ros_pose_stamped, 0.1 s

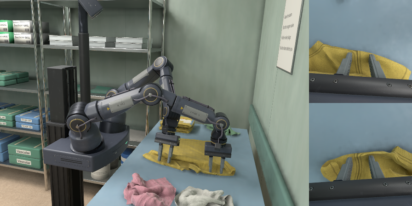R 665 -100 860, 0 0 -100, -100 -8 0, 36. L 426 -81 862, -5 -34 -94, -99 13 0, 37. Base. Camera 664 -1173 1409, -25 94 -24, 96 27 3
right_pose: {position: {x: 0.6652, y: -0.0999, z: 0.8598}, orientation: {x: -0.735, y: 0.678, z: 0.001, w: 0.001}}
right_gripper: {position: 0.0355}
left_pose: {position: {x: 0.4264, y: -0.0814, z: 0.8622}, orientation: {x: 0.650, y: -0.740, z: 0.113, w: 0.131}}
left_gripper: {position: 0.0369}
base: {forward: 0.0000, left: 0.0000, turn_left: 0.000}

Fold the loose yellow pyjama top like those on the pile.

right_pose: {position: {x: 0.6654, y: -0.1003, z: 0.8590}, orientation: {x: -0.735, y: 0.678, z: 0.000, w: 0.002}}
left_pose: {position: {x: 0.4265, y: -0.0811, z: 0.8612}, orientation: {x: 0.650, y: -0.740, z: 0.116, w: 0.129}}
base: {forward: -0.0002, left: 0.0000, turn_left: 0.000}
